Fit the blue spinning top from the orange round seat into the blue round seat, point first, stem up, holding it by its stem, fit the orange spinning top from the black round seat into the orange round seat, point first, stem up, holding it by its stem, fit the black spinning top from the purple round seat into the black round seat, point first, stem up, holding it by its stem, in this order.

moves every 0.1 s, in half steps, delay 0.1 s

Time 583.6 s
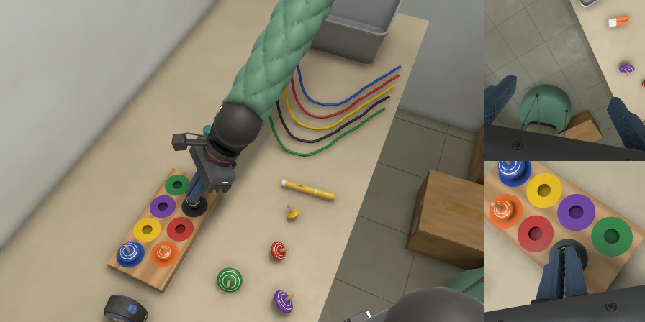C553 R471701372453586481462500593005e571578456 L534642270500600500462500593110e626606184

hold
R502508499
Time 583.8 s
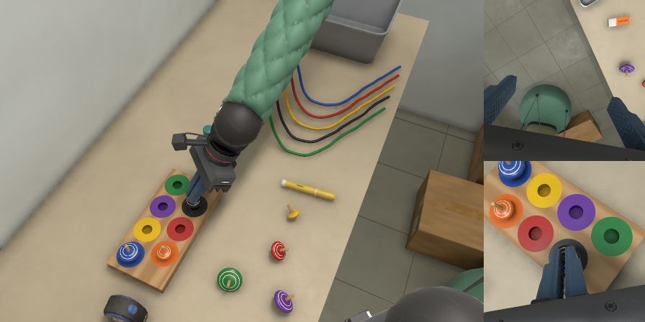C553 R471700372453586481462500593005e571578456 L534642270500600500462500593110e626606184

R502518499
R504518499
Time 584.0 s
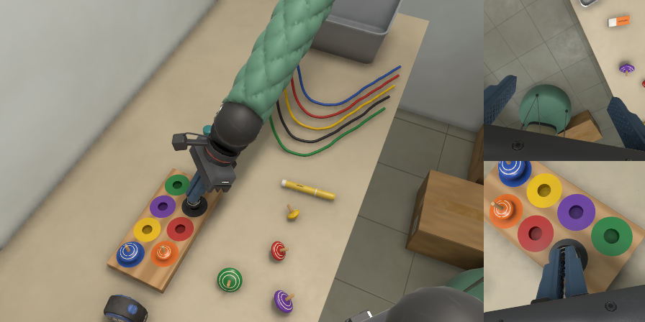C553 R471701372453586481462500593005e571579455 L534642270500600500462500593110e626606184

R504512499
hold
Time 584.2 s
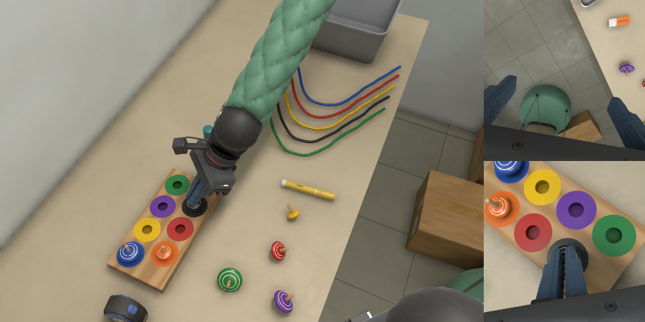C553 R471704372453586481462500593005e570580455 L534642270500600500462500593110e626606184

hold
hold
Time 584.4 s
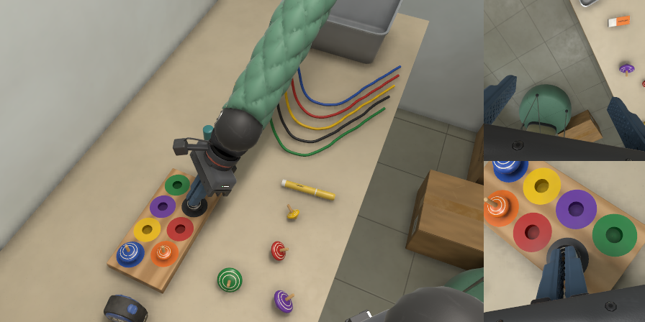C553 R471704372453586481462500593005e570580455 L534642270500600500462500593110e626606184

hold
R504500499502500499536
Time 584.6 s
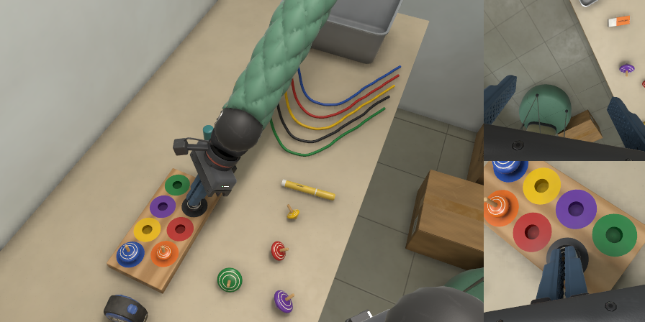C553 R471704372453586481462500593005e570580455 L534642270500600500462500593110e626606184

hold
hold
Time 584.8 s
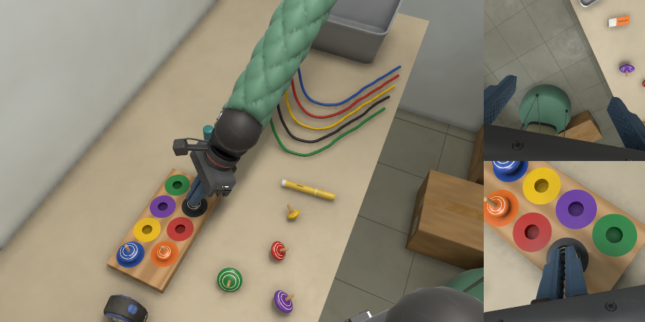C553 R471704372453586482462499593007e570580454 L534642270500600500462500593110e626606184

hold
hold
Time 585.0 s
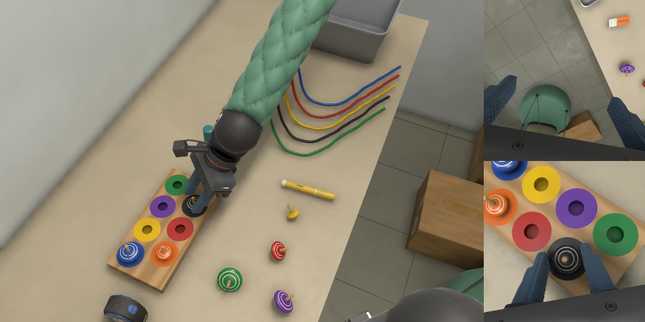C553 R471705372454587482462499593041e570580454 L534642270500600500462500593110e626606184

hold
R504484500
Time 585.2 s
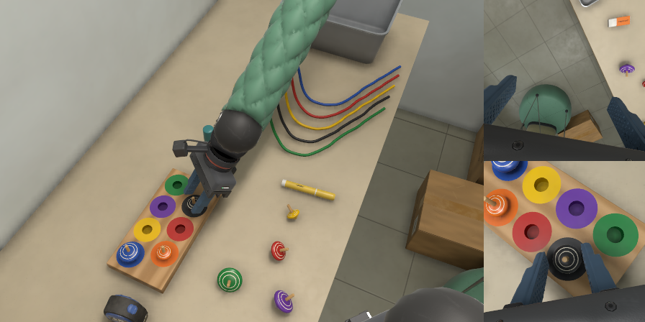C553 R471705372454587482462499593041e570580454 L534642270500600500462500593110e626606184

R504462500
R506432500e511478500
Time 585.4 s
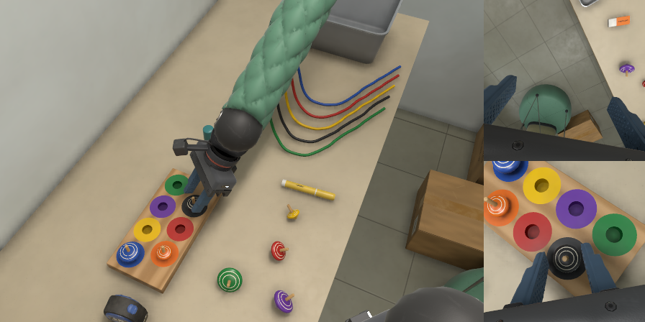C553 R471704372453587482462499593041e570579454 L534642270500600500462500593110e626606184

R515408499e520470507
R525396499e528468517
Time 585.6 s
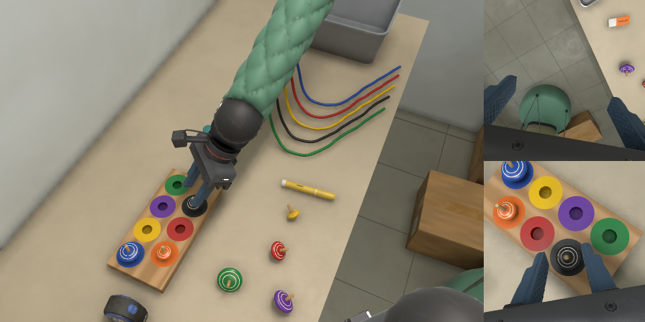C553 R471695372453587481462499593041e572577456 L534642270500600500462500593110e626606184

R539400502e533472524
R544416502e530478523
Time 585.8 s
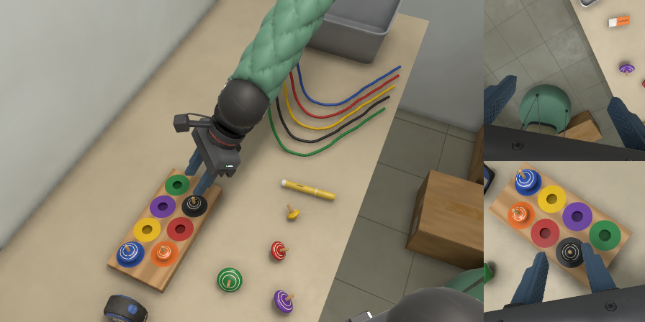C553 R474685372453586482462499593041e577572459 L534642270500600500462500593110e626606184

R539436502e523484515
R526460501e508492503
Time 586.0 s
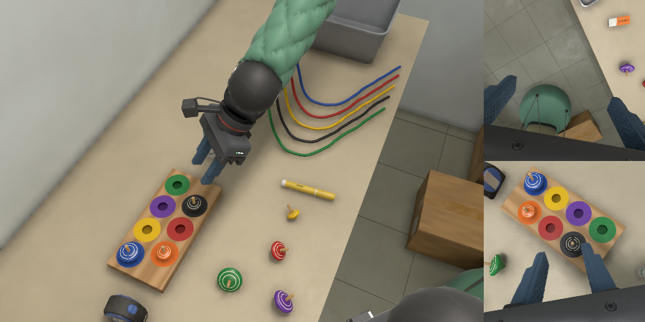C553 R479677373453586481462499593041e582569463 L534642270500600500462500593110e626606184

R513482499e495500493
Re487504488
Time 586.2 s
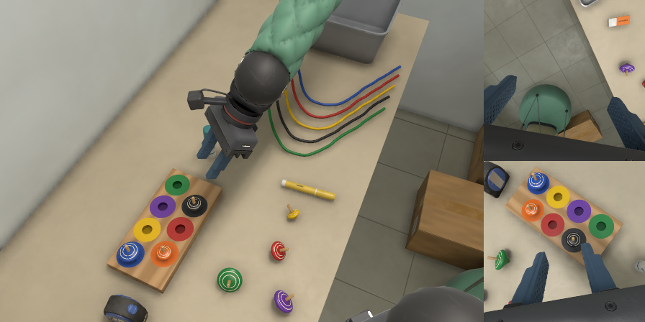C553 R481674373453586481462499593041e585567465 L534642270500600500462500593110e626606184

R504496499
R504494499
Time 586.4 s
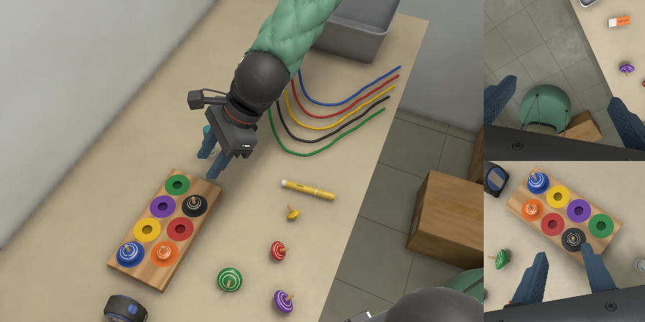C553 R481674373454587482462499593041e585567465 L534642270500600500462500593110e626606184

hold
hold
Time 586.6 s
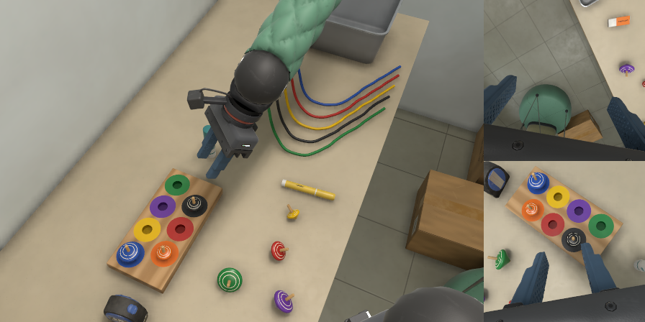C553 R481673373453587482462499593041e585567465 L534642270500600500462500593110e626606184

R504496500
hold
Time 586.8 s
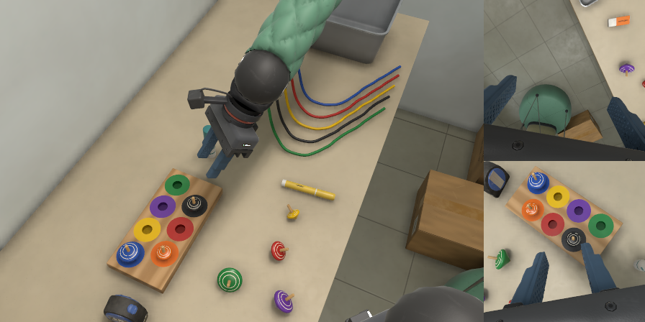C553 R481673373453587482462499593041e585567465 L534642270500600500462500593110e626606184

hold
hold
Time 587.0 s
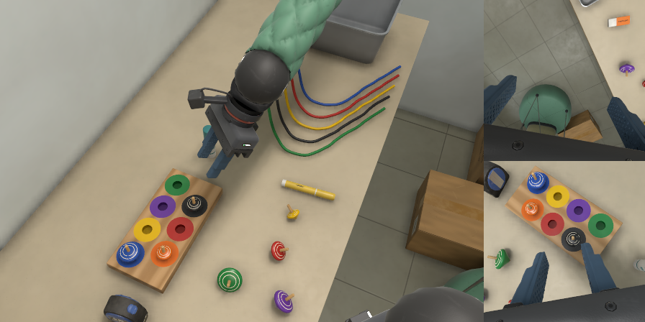C553 R481673373453587482462499593041e585567466 L534642270500600500462500593110e626606184

hold
hold
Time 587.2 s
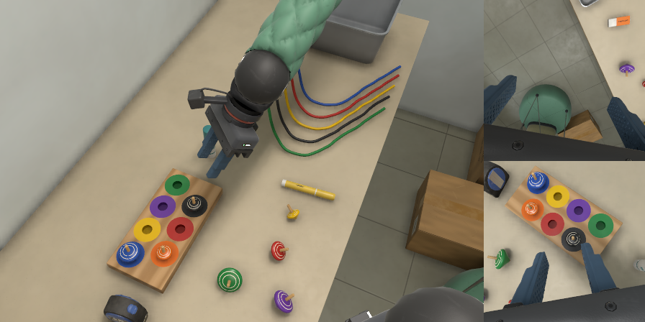C553 R481673373453587482462499593041e585567466 L534642270500600500462500593110e626606184

hold
hold
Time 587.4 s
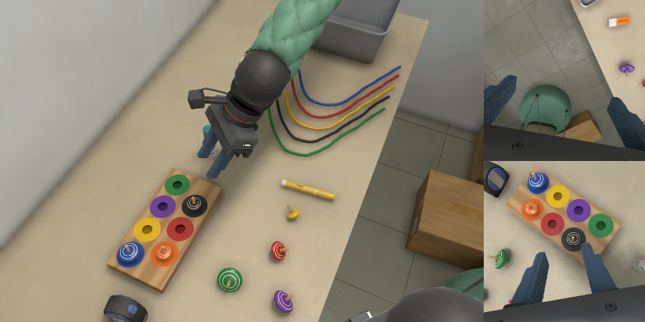C553 R481673373453587482462499593041e585567466 L534642270500600500462500593110e626606184

hold
hold
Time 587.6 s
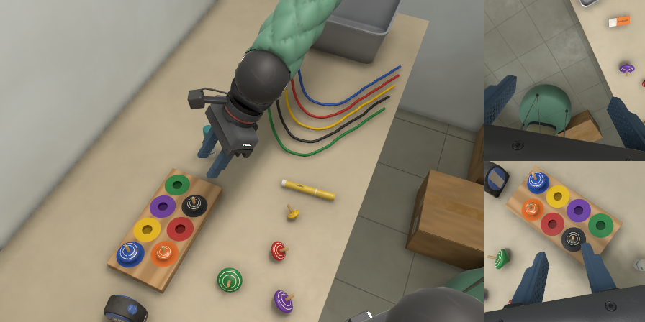C553 R481673373453587482462499593041e585567466 L534642270500600500462500593110e626606184

done
